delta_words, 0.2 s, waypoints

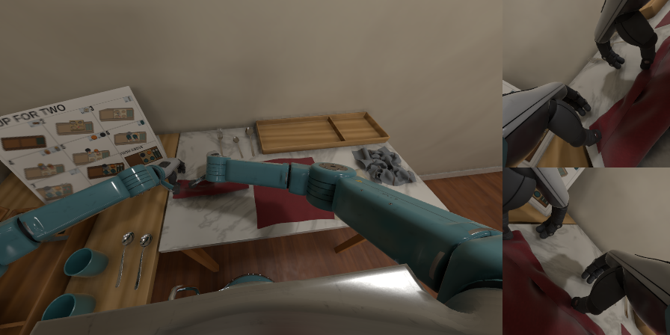R -139 541 402, -2 99 16, -29 -16 94, 40, tips 15 19 124, 21 75 125, 4 75 125. L -278 542 368, -2 99 15, -5 15 -99, 41, tips 15 -19 124, 21 -75 125, 4 -75 125. Base. Camera 1402, 0 79 61, 100 0 0

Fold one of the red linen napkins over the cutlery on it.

R right 1 up 3 near 1 tipaway 0 open 1t500500500i500500500m500500500 L right 1 up 3 tipaway 0 close 1t500499500i500500500m500500500 B500500500
